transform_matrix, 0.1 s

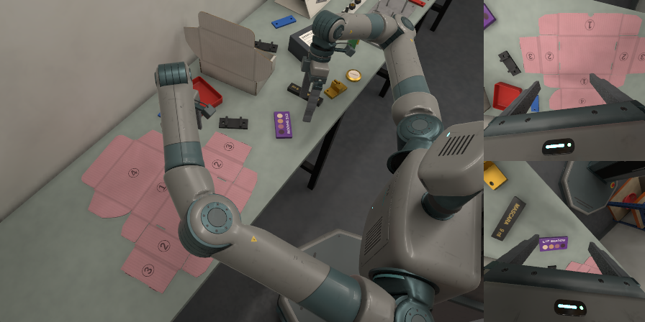R 392 -351 916, 2 32 -95, -27 92 30, 128. L 668 -60 968, 0 0 -100, 0 100 0, 128. Base. Camera 345 426 1825, 16 -49 -86, -94 -33 1
right matrix: -0.963 -0.268 0.018 0.392 -0.249 0.915 0.316 -0.351 -0.101 0.300 -0.949 0.916; gripper: 0.128
left matrix: -1.000 -0.001 -0.002 0.668 -0.001 1.000 0.002 -0.060 0.002 0.002 -1.000 0.968; gripper: 0.128
base: 0.000 0.000 0.000

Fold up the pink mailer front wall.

right matrix: -0.931 -0.364 0.019 0.401 -0.342 0.889 0.303 -0.313 -0.127 0.276 -0.953 0.918
left matrix: -1.000 -0.001 -0.002 0.668 -0.001 1.000 0.001 -0.060 0.002 0.001 -1.000 0.969
